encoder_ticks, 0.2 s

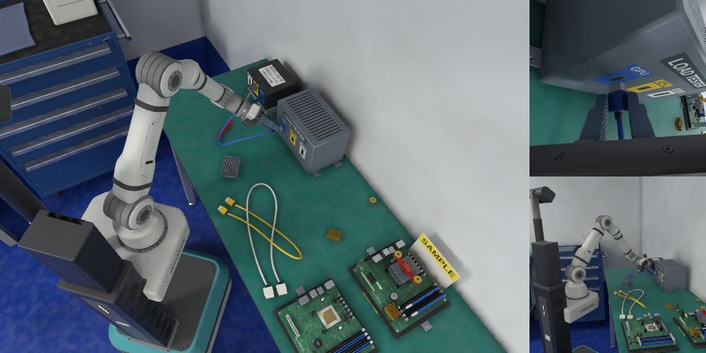R joints 16 33 113 -84 60 -106, 522 -334 75, -4 -89 -46, -41 -41 81, 21. Torso joints 424. Base. Camera -368 -507 1142, 53 12 -84, 25 -97 2
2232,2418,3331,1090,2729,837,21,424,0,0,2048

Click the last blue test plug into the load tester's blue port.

2235,2422,3323,1089,2728,833,0,424,0,0,2048
